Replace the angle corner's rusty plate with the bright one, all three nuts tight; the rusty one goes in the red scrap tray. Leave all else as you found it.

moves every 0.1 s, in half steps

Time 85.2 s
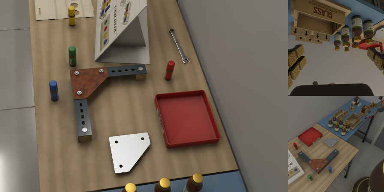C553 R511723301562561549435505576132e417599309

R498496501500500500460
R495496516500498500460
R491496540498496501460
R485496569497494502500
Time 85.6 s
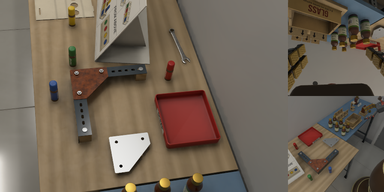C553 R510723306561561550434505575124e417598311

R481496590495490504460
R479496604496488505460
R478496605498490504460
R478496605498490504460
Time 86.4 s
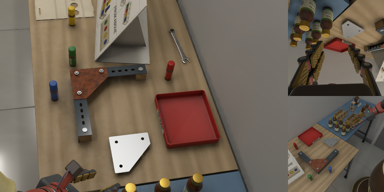C553 R501723352549568555422505563052e411590333

R476496604498488504466
R478494603498488504500
R478494603498488504500
R478494603498488504500
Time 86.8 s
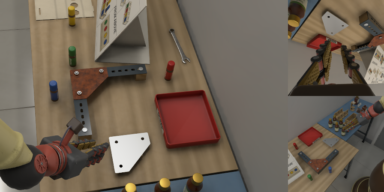C553 R497722372542571557418504557022e407588342

R477494601498488504500
R477494601498488504500
R477496601498488504500
R478496603498488504500
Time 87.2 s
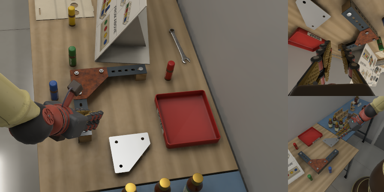C553 R492722398534574558413503548022e405587351

R478494603498488504500
R478492600498490504500
R480494596498490504500
R483494579500490503500
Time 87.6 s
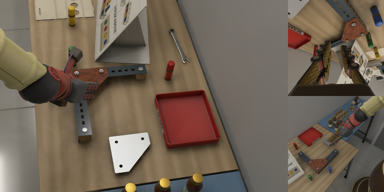C553 R487722419527577558409501542022e406586359

R487494555501492502500
R492494529
R496496511
hold
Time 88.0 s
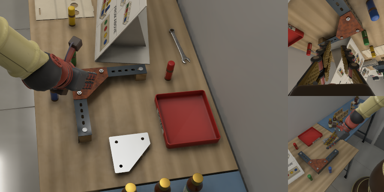C553 R486722426526577559408500539022e406587362

hold
hold
hold
R498496497
R496494495
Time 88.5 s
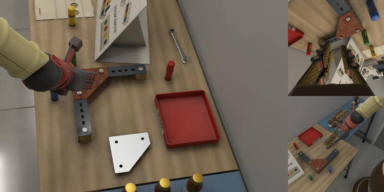C553 R486722425525577559408500539022e406587362

hold
R496494498
hold
hold
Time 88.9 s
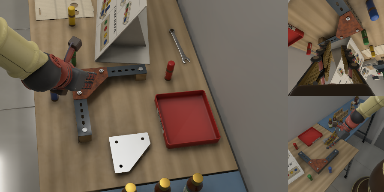C553 R486721425526577559408500539022e406587361

R496504505492498503500
R495510514486496505500
R497518525479496506500
R495522529473496508500
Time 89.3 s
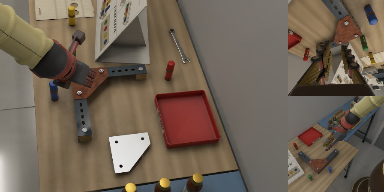C553 R486724428522583552407501537022e408586365

R494524532470496510500
R494524532470498510500
R496524531471498512500
R495524529471496512500
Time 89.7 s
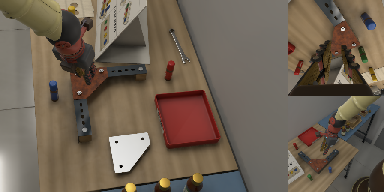C553 R485731437512595529406501534022e414588375

R495524529470496510500
R495524529472496509500
R495524529473496511500
R495522526476496511500
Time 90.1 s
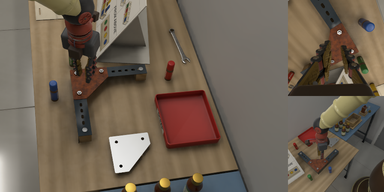C553 R484737443503600508405500531022e421595387

R496514518480496507500
R496508511488498504500
R495502504494498502500
hold
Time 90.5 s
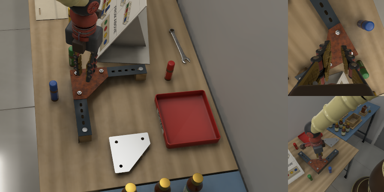C553 R484739446500600499404500529022e424600394

hold
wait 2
R497496500
R496496501
hold
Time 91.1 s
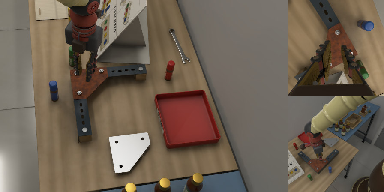C553 R484739446500600500404500529022e424600394

hold
hold
R492510486502502499500
R486524475
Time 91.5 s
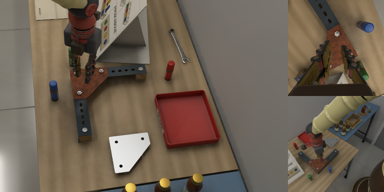C553 R483741444500600500405500530022e424600394

R483540468
R484548469500502500500
R488544481
R495532494
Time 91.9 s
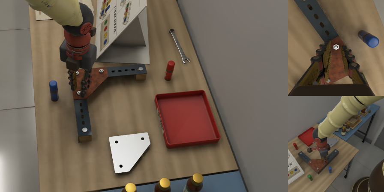C553 R481750440500600500405500531022e426602394

R496520498
R498510497
R498504497
R499504498
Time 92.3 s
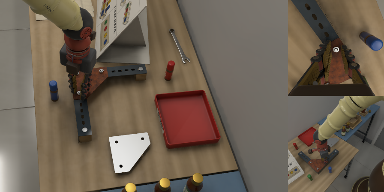C553 R480754439500600500405500530022e428604395

hold
R497498500
R496496498502500499478
hold
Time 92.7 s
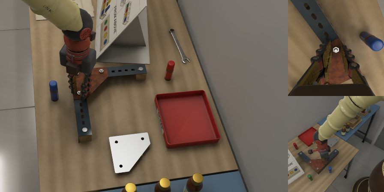C553 R480755439500600501405500531022e428604396

hold
hold
hold
hold
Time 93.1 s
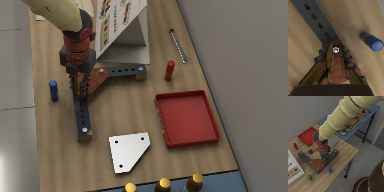C553 R480755439500600501405500531013e428604396

hold
hold
hold
hold
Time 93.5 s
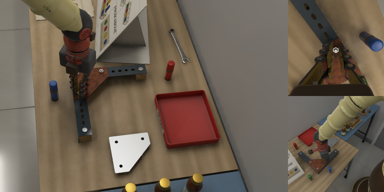C553 R480755439500600501405500530011e428604396

hold
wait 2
R499496498499456498500
R499496498499412498500
R500496500499398498500
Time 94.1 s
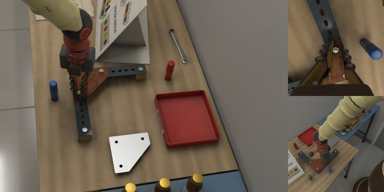C553 R480755439500600500400500508011e428604396

R500496500499398498500
R500496500500398497500
R500496500500396497500
R500496500499396498500
